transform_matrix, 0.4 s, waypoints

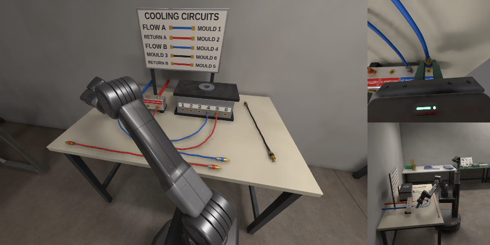R 488 638 75, 49 10 -87, -21 98 0, 17. Base. Camera -89 30 571, 73 24 -64, 32 -95 0
matrix: -0.847 -0.207 0.490 0.488 -0.181 0.978 0.100 0.638 -0.500 -0.004 -0.866 0.075; gripper: 0.017
base: 0.000 0.000 0.000

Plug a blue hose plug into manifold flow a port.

matrix: -0.856 -0.144 0.496 0.505 -0.127 0.989 0.068 0.640 -0.500 -0.005 -0.866 0.057; gripper: 0.000
